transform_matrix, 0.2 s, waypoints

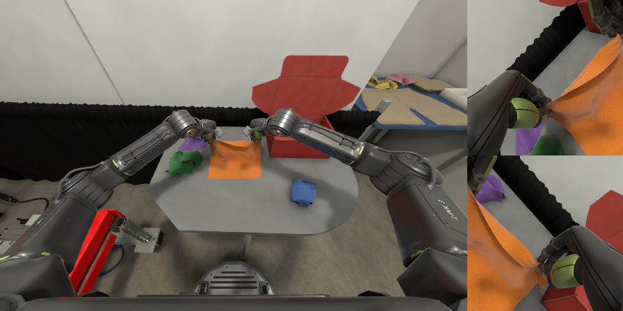R 590 -91 913, 14 4 -99, 95 28 14, 0, tips 15 46 122, 21 58 125, 4 55 124, -12 53 122, -28 55 109. L 588 92 909, 13 -4 -99, -95 29 -14, 0, tips 15 -46 124, 23 -52 126, 3 -45 124, -13 -46 122, -28 -49 110. Base. Head 0 48. Camera 103 0 1360, 67 0 -74, 0 -100 0
right matrix: -0.287 0.948 0.139 0.590 0.958 0.285 0.039 -0.091 -0.003 0.144 -0.990 0.913; gripper: 0.000; thumb: 0.015 0.046 0.122; index: 0.021 0.058 0.125; middle: 0.004 0.055 0.124; ring: -0.012 0.053 0.122; little: -0.028 0.055 0.109
left matrix: -0.293 -0.947 0.132 0.588 -0.956 0.290 -0.041 0.092 0.000 -0.138 -0.990 0.909; gripper: 0.000; thumb: 0.015 -0.046 0.124; index: 0.023 -0.052 0.126; middle: 0.003 -0.045 0.124; ring: -0.013 -0.046 0.122; little: -0.028 -0.049 0.110
base: 0.000 0.000 0.000
head: -0.001 0.837

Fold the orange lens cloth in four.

right matrix: -0.297 0.944 0.142 0.602 0.955 0.295 0.037 -0.091 -0.007 0.147 -0.989 0.885; thumb: 0.018 0.059 0.115; index: 0.020 0.047 0.121; middle: 0.005 0.052 0.122
left matrix: -0.275 -0.943 0.189 0.595 -0.962 0.268 -0.058 0.093 0.004 -0.198 -0.980 0.881; thumb: 0.018 -0.069 0.113; index: 0.019 -0.035 0.119; middle: 0.005 -0.041 0.122
base: -0.001 -0.001 0.000
